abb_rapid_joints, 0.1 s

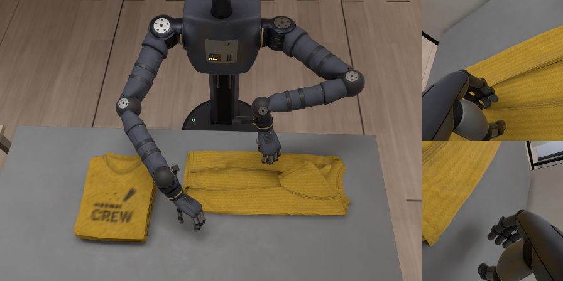R joints 73 23 -78 59 85 -44 -64, 735 -97 866, 51 -13 -85, 14 99 -7, 41, tips 15 19 124, 21 74 125, 4 75 125, -13 75 122, -28 77 110. L joints 94 47 -103 127 54 -88 104, 471 172 913, -7 -2 -100, -93 -35 7, 30, tips 15 -24 124, 21 -69 125, 4 -69 125, -12 -70 122, -28 -72 110. Torso joints 655. Base. Camera 1099 54 2179, -48 -6 -88, -5 100 -4
T_ROB_R: MoveAbsJ [73.4,23.2,-78.1,59.0,84.9,-43.5,-63.9], vmax, fine, tool0;
T_ROB_R: g_MoveTo 40.6;
T_ROB_R: Set_thumb [15.3,19.0,124.4];
T_ROB_R: Set_index [21.4,74.5,125.1];
T_ROB_R: Set_middle [3.8,74.7,124.9];
T_ROB_R: Set_ring [-12.7,75.3,122.1];
T_ROB_R: Set_little [-28.0,76.8,109.6];
T_ROB_L: MoveAbsJ [94.3,46.6,-103.2,127.1,53.8,-87.7,104.3], vmax, fine, tool0;
T_ROB_L: g_MoveTo 29.8;
T_ROB_L: Set_thumb [15.1,-24.3,124.4];
T_ROB_L: Set_index [20.9,-69.1,125.0];
T_ROB_L: Set_middle [4.1,-69.1,124.8];
T_ROB_L: Set_ring [-12.3,-69.9,121.8];
T_ROB_L: Set_little [-27.9,-71.7,109.6];
Set_torso [655.3];
Set_base [0.0,0.0,0.0];

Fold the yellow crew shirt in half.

T_ROB_R: MoveAbsJ [73.6,23.5,-75.3,55.9,92.9,-53.7,-66.7], vmax, fine, tool0;
T_ROB_R: Set_thumb [15.4,19.1,124.4];
T_ROB_R: Set_little [-28.0,77.0,109.6];
T_ROB_L: g_MoveTo 30.1;
T_ROB_L: Set_thumb [15.2,-24.4,124.4];
T_ROB_L: Set_index [20.9,-69.3,125.0];
T_ROB_L: Set_ring [-12.2,-70.0,121.8];
T_ROB_L: Set_little [-27.9,-71.9,109.6];
Set_base [0.2,0.0,0.0];
